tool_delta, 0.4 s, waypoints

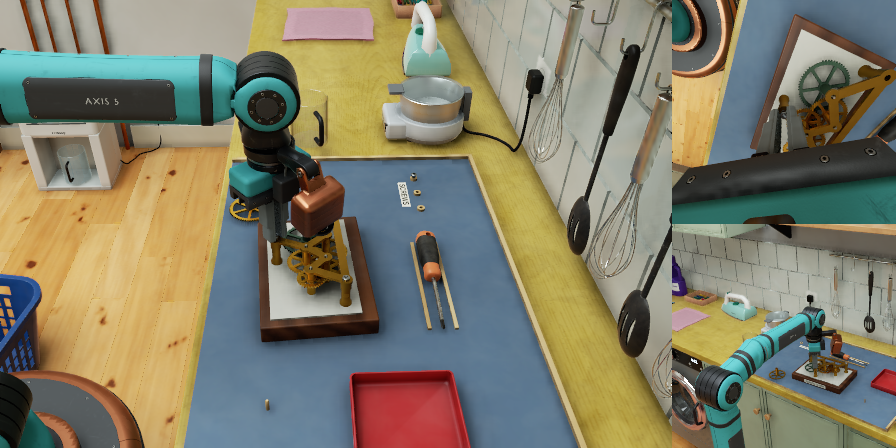R -87 587 754, 0 100 0, 76 0 65, 10. Camera 694, 0 61 80, 100 -1 0

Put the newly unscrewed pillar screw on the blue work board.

R500500499499500386497
